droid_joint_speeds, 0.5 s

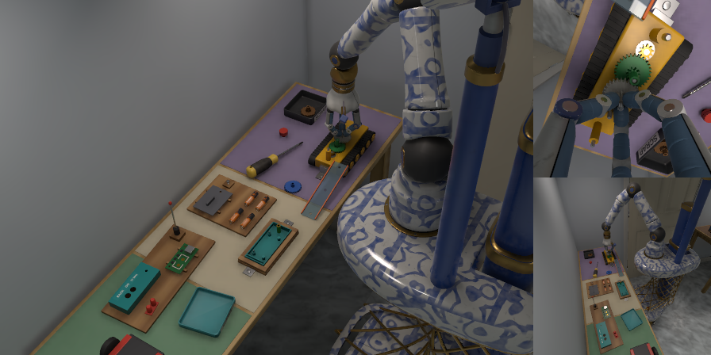R joints 58 35 27 117 -28 33 -12, 389 -237 842, 0 0 -100, 100 0 0, 5, tips 0 -12 146, 9 4 146, -8 4 146. Torso joints 529. Base. Camera -288 1042 2102, 42 -57 -70, -84 -55 -6

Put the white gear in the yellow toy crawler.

[-0.03, 0.03, -0.03, 0.00, -0.02, -0.04, 0.02, 1.00, 0.000, 0.000, 0.000, 0.000, 0.000, 0.000, 0.000, 0.000, 0.000, 0.000, 0.000, 0.000, 0.000]
